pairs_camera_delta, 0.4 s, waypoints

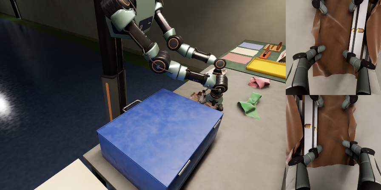R 405 87 1017, 9 61 79, 94 21 -27, 55, tips 0 -37 145, 12 30 147, -12 39 146. L 451 28 1110, -15 96 24, -93 -21 29, 48, tips 0 32 146, 12 -28 147, -12 -38 147. Base. Camera 1458, 0 -84 -54

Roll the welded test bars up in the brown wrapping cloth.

R: position x=-5 y=+1 z=+3 rotation rx=-0.1 ry=+0.6 rz=+0.0 grip=-8 thumb thumb_x=+0 thumb_y=+6 thumb_z=+1 index index_x=+0 index_y=+0 index_z=+0 middle middle_x=+0 middle_y=-5 middle_z=+2 | L: position x=-5 y=+1 z=+2 rotation rx=-0.3 ry=+0.1 rz=-0.2 grip=-8 thumb thumb_x=+0 thumb_y=-3 thumb_z=+0 index index_x=+0 index_y=+0 index_z=+0 middle middle_x=+0 middle_y=+11 middle_z=+1 | base forward=+0 left=+0 turn_left=+0.0
